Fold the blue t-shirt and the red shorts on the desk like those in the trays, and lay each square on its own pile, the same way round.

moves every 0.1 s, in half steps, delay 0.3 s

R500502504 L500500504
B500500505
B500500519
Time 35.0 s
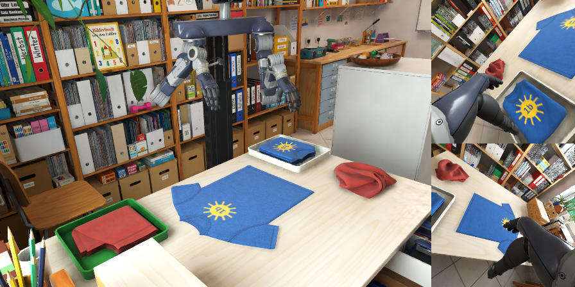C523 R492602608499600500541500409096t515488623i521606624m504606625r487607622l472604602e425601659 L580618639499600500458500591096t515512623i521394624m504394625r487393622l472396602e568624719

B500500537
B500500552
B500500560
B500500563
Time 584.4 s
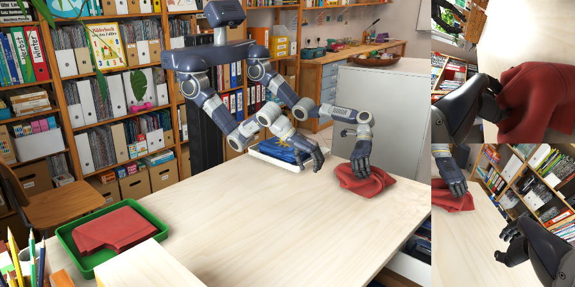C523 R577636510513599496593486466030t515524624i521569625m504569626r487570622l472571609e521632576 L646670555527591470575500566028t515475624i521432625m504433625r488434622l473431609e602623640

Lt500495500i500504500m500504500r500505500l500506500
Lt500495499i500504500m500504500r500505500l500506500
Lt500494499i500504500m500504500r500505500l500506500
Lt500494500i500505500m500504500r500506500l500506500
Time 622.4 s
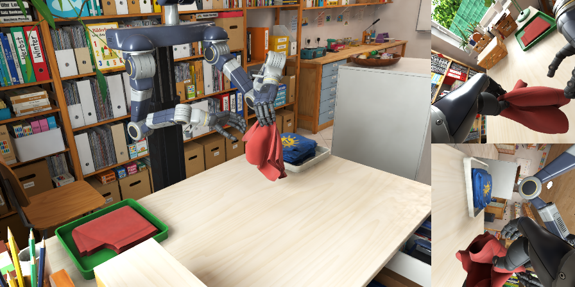C523 R518622562577549458554485583054t515512624i521581625m504581625r487582622l472584609e406626606 L542603540514599490559500580000t515460625i523446627m502449625r487453621l473451609e540600626

R519512497
R514510497
R509508500
hold
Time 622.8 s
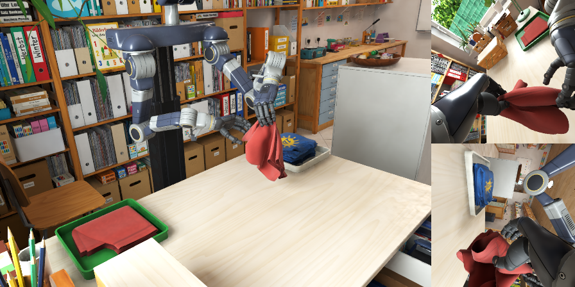C523 R524626559577549458554485583054t515512624i521581625m504581625r487582622l472584609e409627601 L542603540514599490559500580000t515460625i523446627m502449625r487453621l473451609e540600626

hold
hold
hold
hold
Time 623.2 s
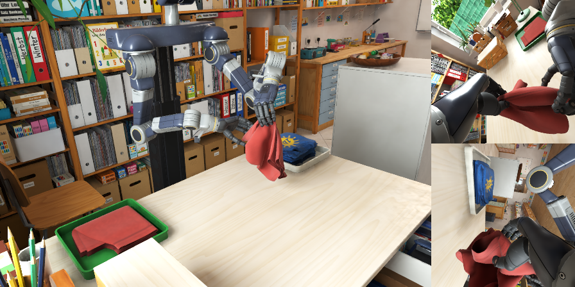C523 R527627559577549458554485583054t515512624i521581625m504581625r487582622l472584609e411628599 L542603540514599490559500580000t515460625i523446627m502449625r487453621l473451609e540600626

R496502502
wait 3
Rt500505500i500495500m500495500r500495500l500496500
hold
Rt500505500i500495500m500495500r500495500l500496500
Rt500504500i500496500m500495500r500495500l500496500
Rt500504500i500496500m500495500r500494500l500496500
Rt500504500i500496500m500495500r500494500l500496500
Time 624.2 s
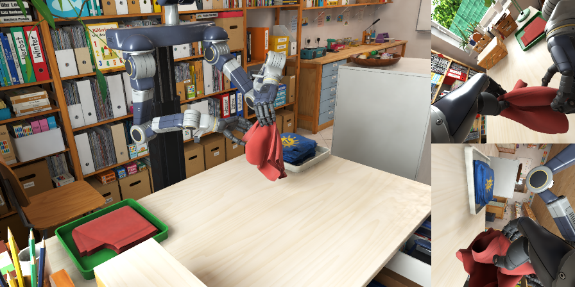C523 R526627558577549458554485583046t515516624i521578625m504577625r487578622l472581610e411628599 L542603540514599490559500580000t515460625i523446627m502449625r487453621l473451609e540600626

Rt500504500i500496500m500495500r500494500l500496500
Rt500504500i500496500m500495500r500494500l500496500
Rt500504500i500496500m500495500r500494500l500496500
Rt500504500i500496500m500495500r500494500l500495500
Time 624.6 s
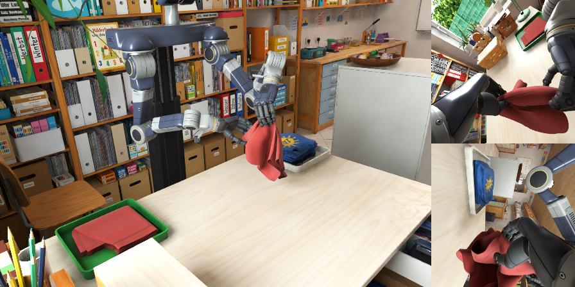C523 R526627558577549458554485583036t515520624i521573625m504571625r487572622l472576609e411628599 L542603540514599490559500580000t515460625i523446627m502449625r487453621l473451609e540600626

Rt500505500i500496500m500495500r500494500l501495500
Rt500505500i500496500m500495500r500494500l501494500
Rt500505500i500496500m500495500r500494500l500494500
Rt499505500i500496500m500495500r500494500l500494500
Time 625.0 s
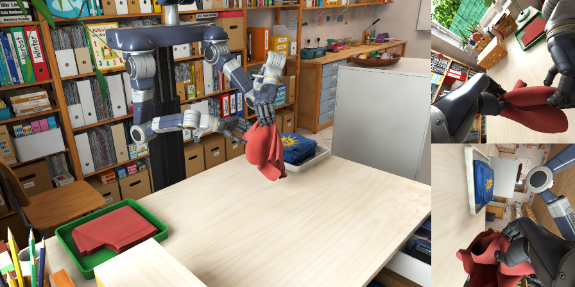C523 R526627558577549458554485583026t515525625i521567625m504565625r487564622l472571610e411628599 L542603540514599490559500580000t515460625i523446627m502449625r487453621l473451609e540600626

Rt499505500i500496500m500495500r500494499l500494500
Rt500505500i500496500m500494500r500494499l500494500
Rt500506499i500496500m500494499r500494500l500494500
Rt500506499i500495500m500494499r500495500l500494500
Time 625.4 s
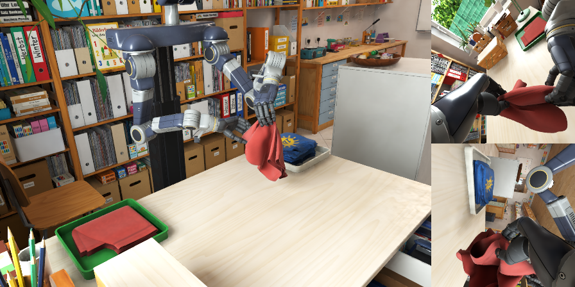C523 R526627558577549458554485583015t515531625i521562625m504559626r487557622l472563610e411628599 L542603540514599490559500580000t515460625i523446627m502449625r487453621l473451609e540600626

Rt500506500i500495500m500494500r500496500l500494500
Ri500495500l500494500
Rt500507499i500495500m500494499
Rt500505499i500494500
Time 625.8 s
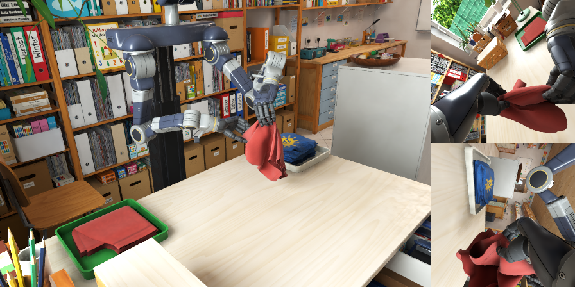C523 R526627558577549458554485583005t515535625i521557625m504553626r487549622l472555610e411628599 L542603540514599490559500580000t515460625i523446627m502449625r487453621l473451609e540600626

Ri500493499
Rt501512497i500494498
Rt502525491i499488495m501492496
Rt504536484i498484492m501489493
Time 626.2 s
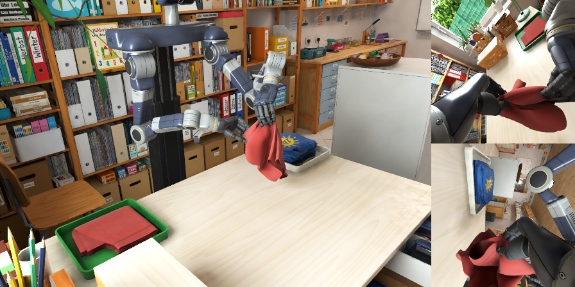C523 R526627558577549458554485583001t515535626i521554627m504550627r487547622l472549610e411628599 L542603540514599490559500580000t515460625i523446627m502449625r487453621l473451609e540600626

Rt504538482i498481491m501487493
hold
Ri497482491
Ri499481491
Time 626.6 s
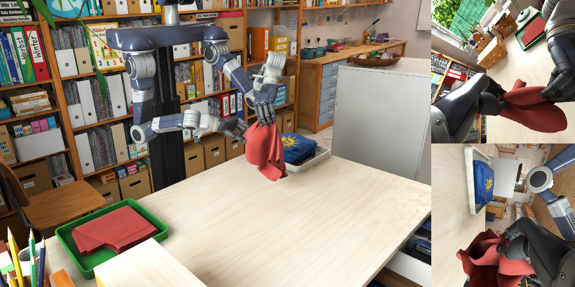C523 R526627558577549458554485583000t515537626i522551626m504550627r487547622l472549610e411628599 L542603540514599490559500580000t515460625i523446627m502449625r487453621l473451609e540600626

hold
hold
hold
hold
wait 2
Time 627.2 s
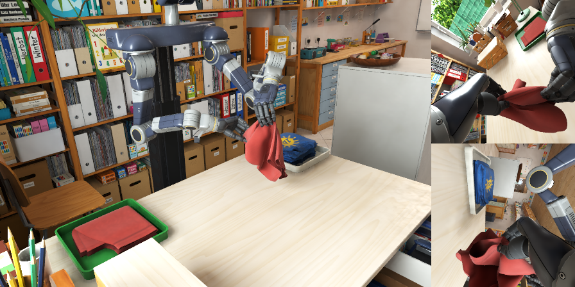C523 R526627558577549458554485583000t514539625i520553626m502550627r487547622l472549610e411628599 L542603540514599490559500580000t515460625i523446627m502449625r487453621l473451609e540600626

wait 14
R496500505501500502500
R494498506505502504500 L497500504500502500500
R493496508506502506500
R494492510507504510500 L497500504500504500500
R492488511508504511500
R491486509509506513500 L495500503500504500500
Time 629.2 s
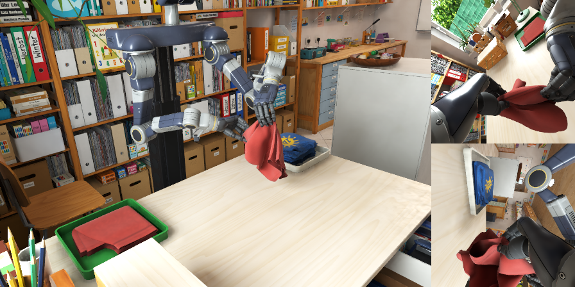C523 R526626559575552459555484582000t514539625i520553626m502550627r487547622l472549610e411628598 L542603540514599489560500580000t515460625i523446627m502449625r487453621l473451609e540600626

R491486509510506515500 L495500503500506500500
R492486511510504515500 L496500505499506498500
R492486511510504515500 L497500504499506498500
R492484511510506515500 L497502504
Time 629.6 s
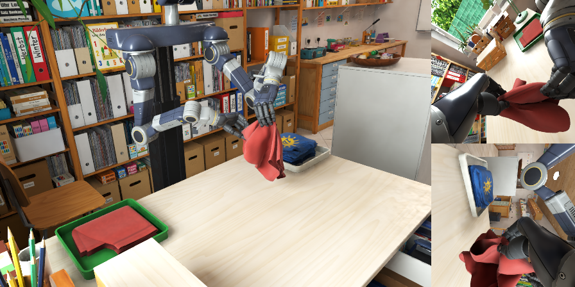C523 R525624560570559460559485579000t514539625i520553626m502550627r487547622l472549610e413628596 L542603541513599489562500579000t515460625i523446627m502449625r487453621l473451609e540600626

R492484511510506515500 L496502502500504500500
R494484510511504517500 L496502502500506500500
R495484507511504517500 L497500504500506500500
R495484507510504515500 L497500504500504500500
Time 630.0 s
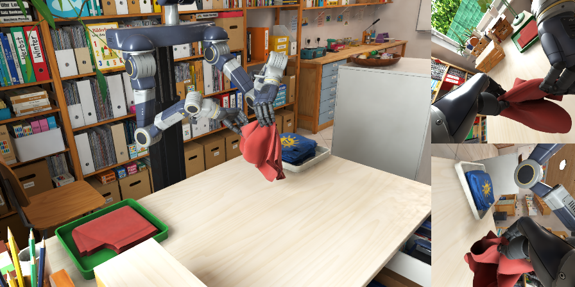C523 R523620562560571463564485575000t514539625i519553626m502550627r487547622l472549610e417628590 L542604541513598488565500576000t515460625i523446627m502449625r487453621l473451609e540599626

R495484507510504515500 L497500504500504500500
R495484507509502516500 L496500505500506500500
R495484507509502518500
R495482507509504518500 L496500502502504499500
